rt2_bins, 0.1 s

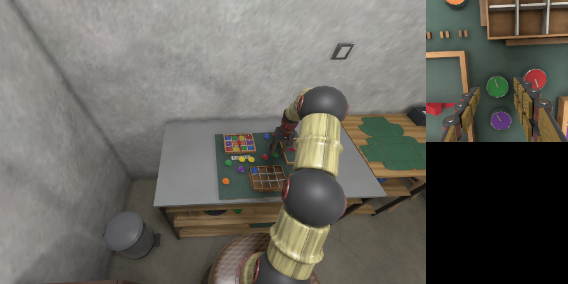R 559 -392 59, 0 0 -100, 27 96 0, 52. Base. Camera 51 162 943, 60 -20 -77, -31 -95 0

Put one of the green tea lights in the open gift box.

0 127 128 122 128 128 128 193 128 128 128
